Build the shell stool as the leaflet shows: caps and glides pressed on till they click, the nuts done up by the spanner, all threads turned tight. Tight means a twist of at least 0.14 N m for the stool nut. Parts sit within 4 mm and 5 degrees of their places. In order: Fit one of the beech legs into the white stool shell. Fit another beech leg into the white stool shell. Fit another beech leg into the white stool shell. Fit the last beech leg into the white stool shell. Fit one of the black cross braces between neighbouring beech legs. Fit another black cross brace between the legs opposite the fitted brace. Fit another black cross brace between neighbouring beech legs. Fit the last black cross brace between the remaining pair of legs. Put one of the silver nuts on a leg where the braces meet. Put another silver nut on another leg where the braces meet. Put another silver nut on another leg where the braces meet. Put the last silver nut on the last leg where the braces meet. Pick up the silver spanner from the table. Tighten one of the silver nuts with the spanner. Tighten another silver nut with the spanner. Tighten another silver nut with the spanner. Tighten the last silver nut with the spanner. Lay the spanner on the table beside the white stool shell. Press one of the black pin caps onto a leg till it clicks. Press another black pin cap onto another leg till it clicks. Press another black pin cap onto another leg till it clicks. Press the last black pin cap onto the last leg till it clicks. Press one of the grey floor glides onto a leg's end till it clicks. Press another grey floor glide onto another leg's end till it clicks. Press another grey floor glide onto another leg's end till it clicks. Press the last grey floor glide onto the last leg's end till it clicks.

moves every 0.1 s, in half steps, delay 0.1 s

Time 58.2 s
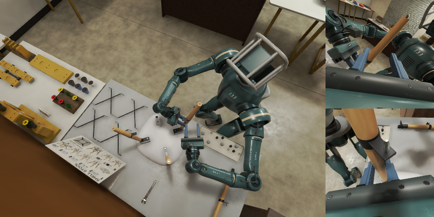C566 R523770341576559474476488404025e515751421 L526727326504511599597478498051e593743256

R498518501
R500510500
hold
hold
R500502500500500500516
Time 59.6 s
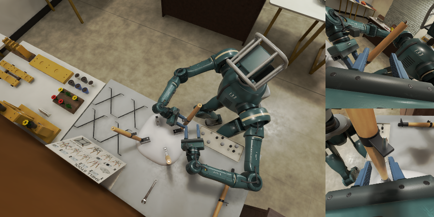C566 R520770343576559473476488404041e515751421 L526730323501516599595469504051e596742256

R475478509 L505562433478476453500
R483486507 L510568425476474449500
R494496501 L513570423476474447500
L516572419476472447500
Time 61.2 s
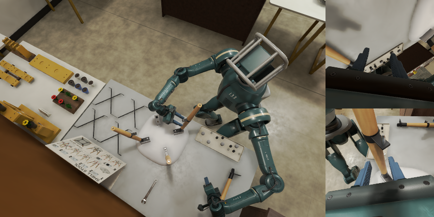C566 R516768344576559474476488404041e516748419 L554792251501583556448453571051e619742254

L566560423474462455500
L566554430475466457500
L561546437479470459500
L548536452483476466500
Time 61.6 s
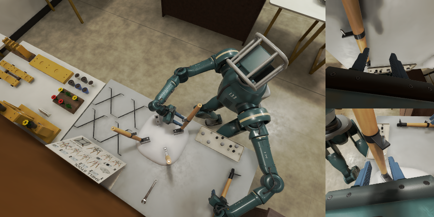C566 R516768344576559474476488404041e516748419 L568804236517589543420487558051e619743254

L537526465487482473500
L520512482492490486500
L506504494
L500500500500500500500
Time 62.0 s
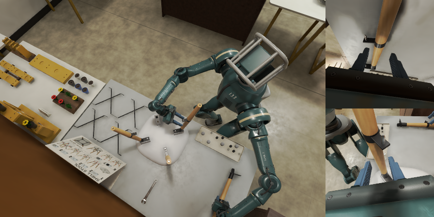C566 R516768344576559474476488404041e516748419 L573808231524589540414500551051e617744254

hold
L500502500
L505512504
L510524510498498501500
L513534515
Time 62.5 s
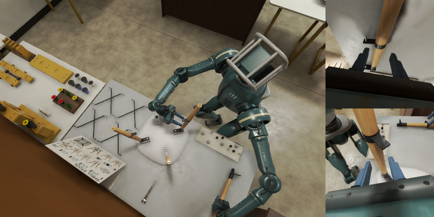C566 R516768344576559474476488404041e516748419 L574810232523589539414500550051e619744254

L515540519499498503500
L512536516
L508524509
L503512505
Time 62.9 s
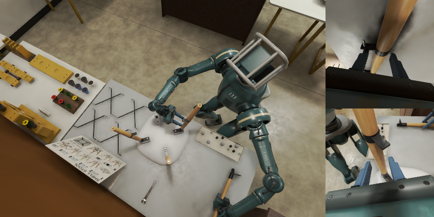C566 R516768344576559474476488404041e516748419 L576818235522589539413500550051e621744254

hold
hold
L500498500500500500460
L500498500500500500460
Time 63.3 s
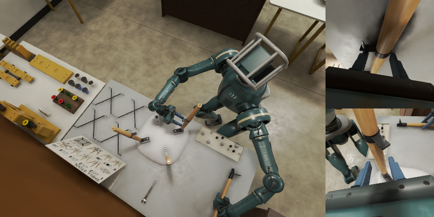C566 R516768344576559474476488404041e516748419 L577818235522589539413500550048e622744254

L500500500500500500460
L500500500500500500461
hold
hold
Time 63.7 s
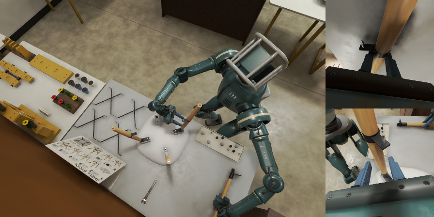C566 R516768344576559474476488404041e516748419 L577818235522589539413500550028e622744254

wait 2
R485516495508512498508 L500472500
R469530490519524496500 L497442502
R451536496526536492500 L484424516503502505500
R433532508526546490500 L467418535506502510500
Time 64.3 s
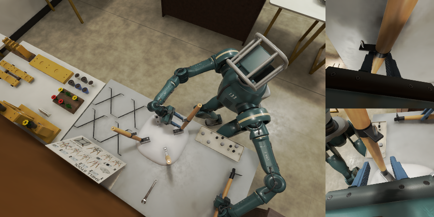C566 R511772343574560470464498407049e516748418 L576810236522589539413499550028e624742255

R420512534522550485500 L449420555507502517500
R416486555515550482500 L437426571510504522500
R425458566507544480500 L434430577513504523500
R437438571502538480500 L435428579513504523500
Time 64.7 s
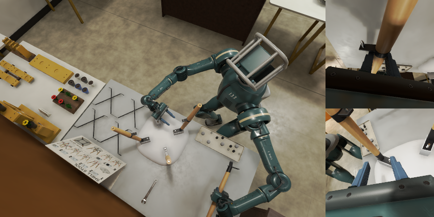C566 R494772351567556452434517427049e513748429 L565793249511589545416484551028e626740255

R455422570504532479500 L438426577514504520500
R467412572505528476500 L440422576514504520500
R480410569505528469500 L441418573514504520500
R490412568509530463500 L447414572514502517500
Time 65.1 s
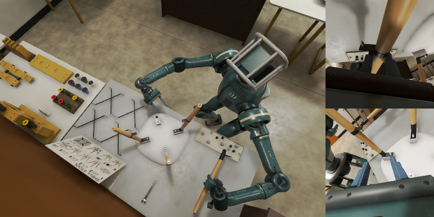C566 R485755367563547438422532446049e511744444 L551776266499585553421467552028e623740255

R500422560517526458500 L452410569513502515500
R511438547524520454500 L455406567513502515500
R520458523527512455500 L462404566512502514500
R528474505525506463500 L465400564511500512500e459488501
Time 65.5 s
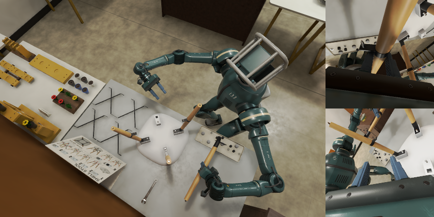C566 R486739379564536432429563467049e512741453 L541756281490578561427453549028e615740254

R535496485514500480500 L472398560511500512500e460482502
R535512473505500493500 L477396560510500510500e455480503
R520512479 L479396560508500509500
L479396560507500508500
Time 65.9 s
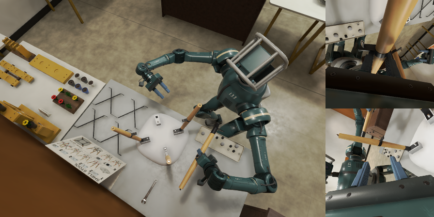C566 R493739375568533434438575474049e512744455 L535734295484572567431443545028e604735255

R502500499 L480398562504498507500
L481400567502500508500
L477408573500502507500
L470416577497502506500
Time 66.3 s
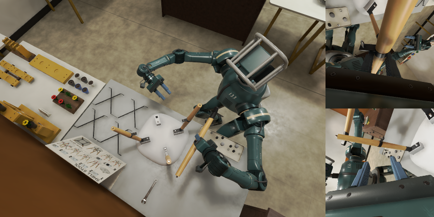C566 R493739375568533434438574474049e512744455 L531711309480570569434438543028e589726259

R498500501 L461434585491504505500
L454452593486506504500
L446476595480508502500e430440563
L441498594474510503500
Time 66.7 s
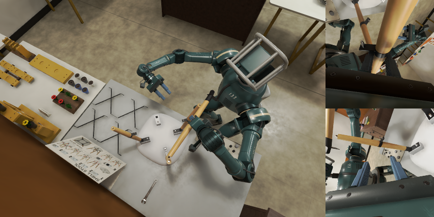C566 R493739375568533434438574474049e512744455 L522698329481575563438441551028e572713271

L441520589470510504500
L439538583465510504500
L440552576461510504500
L442564568459510505500
